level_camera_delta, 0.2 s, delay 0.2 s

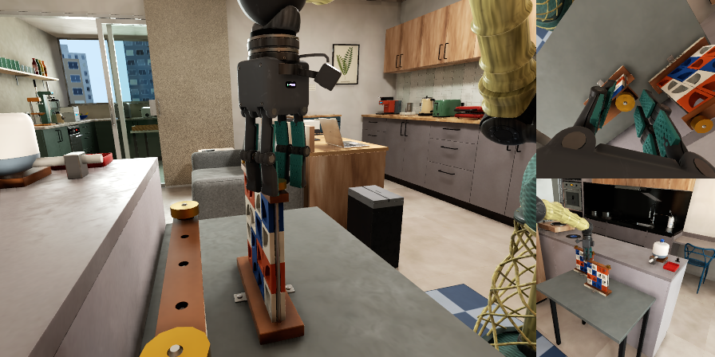R 8 96 398, 0 100 0, -71 0 -70, 42. Base. Camera 350, -1 24 97, 100 3 0

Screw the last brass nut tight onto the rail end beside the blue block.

R499499502500393500500 B500500500
